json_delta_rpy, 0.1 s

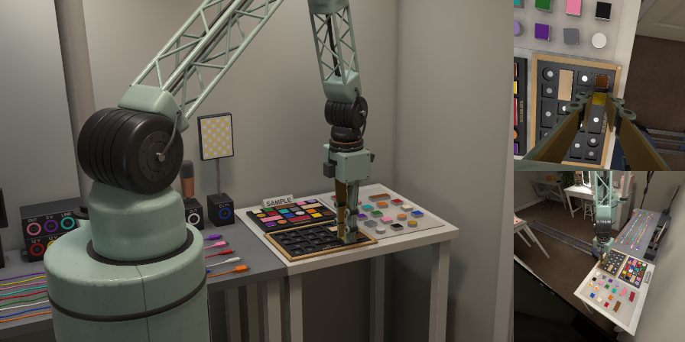R 652 342 35, 0 0 -100, -1 -100 0, 27. Base. Camera -183 -1168 795, 34 88 -32, 93 -37 -4

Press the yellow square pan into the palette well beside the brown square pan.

{"arm": {"grip": 0.24}}
